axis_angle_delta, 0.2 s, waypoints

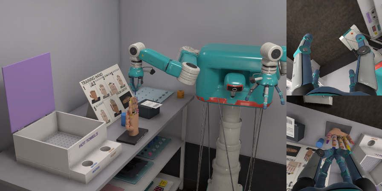R 313 -494 270, -1 -5 -100, 76 -65 3, 0, tips 0 -7 122, 5 0 122, 0 7 123, -6 0 122. L 488 148 348, 0 0 -100, 0 -100 0, 126, tips 0 73 123, 73 0 123, 0 -73 123, -73 0 123. Base. Camera 2011 64 921, -89 -27 -36, -29 96 0

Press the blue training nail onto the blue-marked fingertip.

right position: 0.0 0.1 -0.1; rotation: -0.80 0.09 0.60 3.4; gripper: 0.0; thumb: 0.0 2.0 -1.4; index: -2.7 0.0 -2.2; middle: -0.1 -3.2 -2.6; ring: 2.9 0.0 -2.5
left position: 0.0 0.0 0.0
